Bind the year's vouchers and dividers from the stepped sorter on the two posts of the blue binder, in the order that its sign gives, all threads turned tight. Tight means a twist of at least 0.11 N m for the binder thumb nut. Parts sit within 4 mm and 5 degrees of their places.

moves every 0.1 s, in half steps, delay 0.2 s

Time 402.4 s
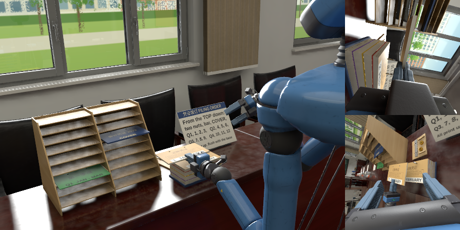C517 R560625619414551500542569559094e633661581 L517655593448501586499400500005e573681470

L552502551500492502500
L533512532500494502500
L514520513
L502514502
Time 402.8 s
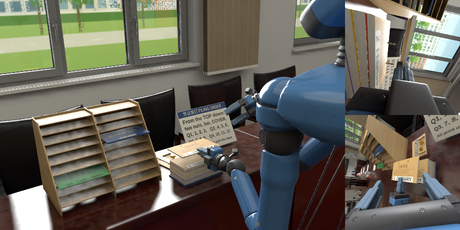C517 R560625619414551500541569559094e633661581 L527657602444501583500400501005e572681478

L498504498
hold
hold
L502506500
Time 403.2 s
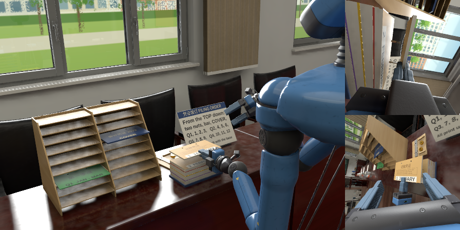C517 R560625619414551500541569559094e633661581 L527658602444501583500400500005e572681478

L502516500502500500500
L500522498
L500522498500500500500
L500516500494500497500
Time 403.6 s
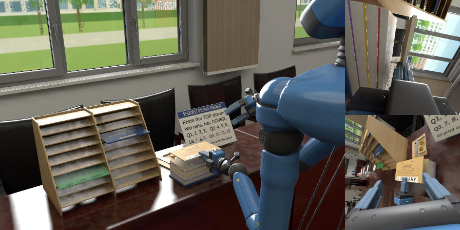C517 R560625619414551500541569559094e633661581 L527662602444500583500400500005e572681477

L500506500489500492500
L500502500487500492500
L500502500489500492500
L500500500495500495500
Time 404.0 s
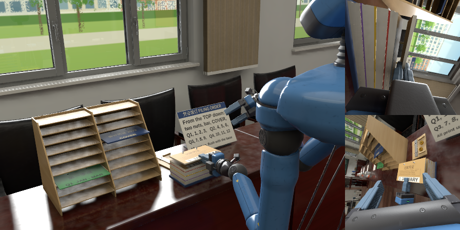C517 R560625619414551500541569559094e633661581 L527664602444509583495400507005e572681478

hold
hold
L500498500500500500512
hold
hold
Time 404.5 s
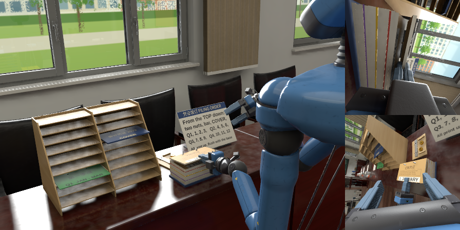C517 R560625619414551500541569559094e633661581 L527664602445512582493401510005e572681479

hold
hold
hold
L508500487
L519500475
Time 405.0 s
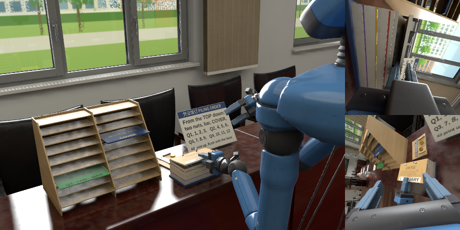C517 R560625619414551500541569559094e633661581 L527664602445512582493401510018e572681479

L524496466
L521492459500500500503
L497488449
L465484443500502500500
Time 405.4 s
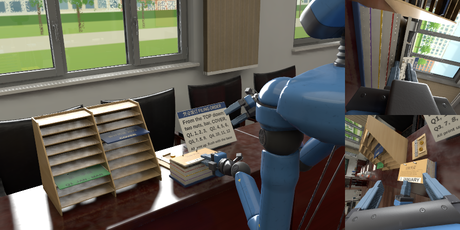C517 R560625619414551500541569559094e633661581 L531663595445512582493401510017e573681471

L435484442
L416486445
L407488452500498502500
L404492455500496502500
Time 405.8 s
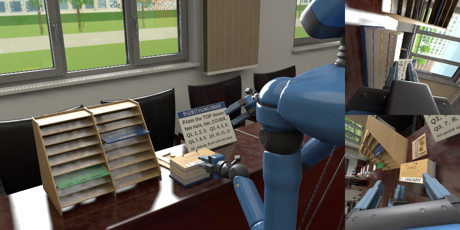C517 R560625619414551500541569559094e633661581 L521660584446512583493401510021e576681463

L403494459502494500500
L403496463502496500500
L400496465502496502500
L400496465504496503500
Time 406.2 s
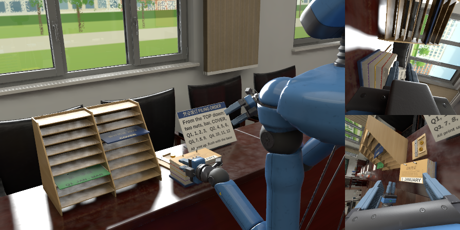C517 R560625619414551500541569559094e633661581 L500659575443511582493401509021e576681467

L400498467
L400498467502498502500
L402498467504500503500
L402498467
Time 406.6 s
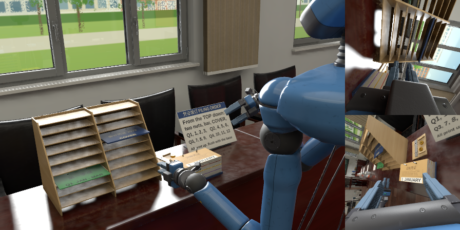C517 R560625619414551500541569559094e633661581 L477658567442509581495400507021e569681474

L400498467502500502500
L400500467504500503500
L402500467504500503500
L402498467504500503500
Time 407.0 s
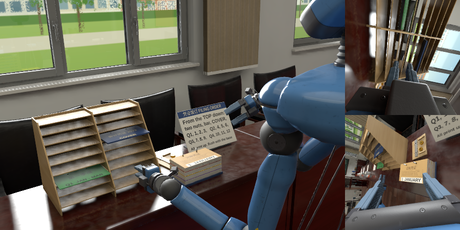C517 R560625619414551500541569559094e633661581 L452658559442505582497400504021e555679479

L402498467
L402498467502500500500
L408500468504502503500
L418500470
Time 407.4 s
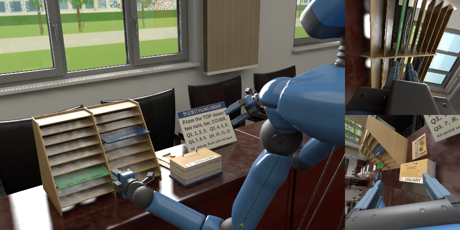C517 R560625619414551500541569559094e633661581 L432658553443503582498400502021e538673481

L437498477502500500500
L460498485
L481498493
hold
